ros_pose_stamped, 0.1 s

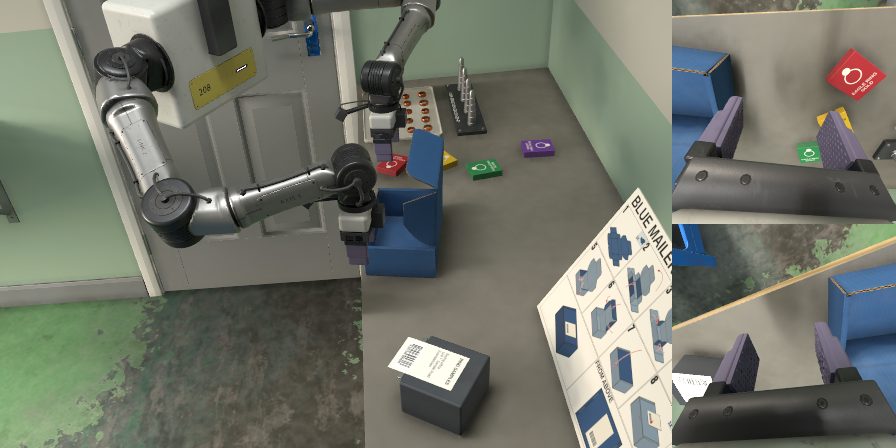R 596 -194 959, 0 0 -100, -43 91 0, 59. L 430 149 954, 1 1 -100, -39 92 0, 78. Base. Camera 1242 -996 1776, -53 61 -59, 80 59 -11
right_pose: {position: {x: 0.5959, y: -0.1944, z: 0.9594}, orientation: {x: 0.218, y: -0.976, z: -0.001, w: 0.001}}
right_gripper: {position: 0.0595}
left_pose: {position: {x: 0.4299, y: 0.1486, z: 0.9540}, orientation: {x: -0.201, y: 0.980, z: 0.002, w: 0.007}}
left_gripper: {position: 0.0778}
base: {forward: 0.0000, left: 0.0000, turn_left: 0.000}

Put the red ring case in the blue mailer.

right_pose: {position: {x: 0.5949, y: -0.1943, z: 0.9584}, orientation: {x: 0.218, y: -0.976, z: 0.000, w: 0.002}}
left_pose: {position: {x: 0.3990, y: 0.1934, z: 0.9350}, orientation: {x: -0.128, y: 0.991, z: 0.001, w: 0.025}}
left_gripper: {position: 0.0889}
base: {forward: 0.0002, left: 0.0001, turn_left: 0.000}
